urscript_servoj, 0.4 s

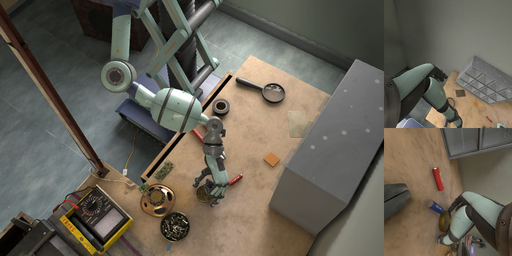R joints 27 51 -43 80 -1 -70 35, 546 -564 12, -18 -68 -71, 97 -26 0, 44, tips 14 7 125, 15 89 126, 7 44 73, -10 40 65. L joints 93 30 -67 141 63 -104 164, 412 3 411, 29 -71 -64, -75 -58 31, 96, tips 15 12 123, 21 -106 124, 4 -106 125, -13 -107 122. Torso joints 463. Camera 781 -870 1127, -32 37 -87, 81 59 -4
servoj([0.4771, 0.8822, -0.7480, 1.3981, -0.0216, -1.2298, 0.6107]) # right
rq_move(137) # right
set_thumb([0.014, 0.007, 0.125]) # right
set_index([0.015, 0.089, 0.126]) # right
set_middle([0.007, 0.044, 0.073]) # right
set_ring([-0.010, 0.040, 0.065]) # right
servoj([1.6242, 0.5232, -1.1725, 2.4695, 1.1062, -1.8087, 2.8591]) # left
rq_move(0) # left
set_thumb([0.015, 0.012, 0.123]) # left
set_index([0.021, -0.106, 0.124]) # left
set_middle([0.004, -0.106, 0.125]) # left
set_ring([-0.013, -0.107, 0.122]) # left
set_torso([0.463])

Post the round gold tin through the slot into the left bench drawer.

servoj([0.4803, 0.8743, -0.7496, 1.3961, -0.0257, -1.2342, 0.6106]) # right
rq_move(173) # right
set_thumb([0.016, 0.016, 0.125]) # right
set_index([0.015, 0.079, 0.126]) # right
set_middle([0.007, 0.044, 0.067]) # right
set_ring([-0.010, 0.040, 0.061]) # right
servoj([1.6242, 0.5228, -1.1730, 2.4685, 1.1058, -1.8085, 2.8584]) # left
